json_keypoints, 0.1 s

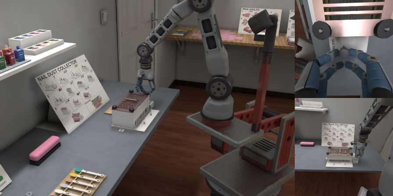R 540 -324 855, 0 1 -100, 55 -83 -1, 21, tips 18 -18 146, 18 19 146, -18 9 143, -18 -8 143. Base. Camera 1489 954 1530, -55 -73 -40, -80 60 0
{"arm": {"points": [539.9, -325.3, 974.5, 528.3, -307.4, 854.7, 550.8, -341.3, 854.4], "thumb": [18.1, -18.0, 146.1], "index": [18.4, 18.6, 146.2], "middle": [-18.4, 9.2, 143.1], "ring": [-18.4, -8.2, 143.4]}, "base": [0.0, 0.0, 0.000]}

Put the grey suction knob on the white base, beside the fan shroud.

{"arm": {"points": [546.2, -322.9, 970.3, 536.7, -311.0, 850.6, 550.7, -332.1, 850.1], "thumb": [18.1, -12.1, 144.2], "index": [18.4, 10.6, 143.3], "middle": [-18.4, 9.1, 143.1], "ring": [-18.4, -8.6, 143.2]}}
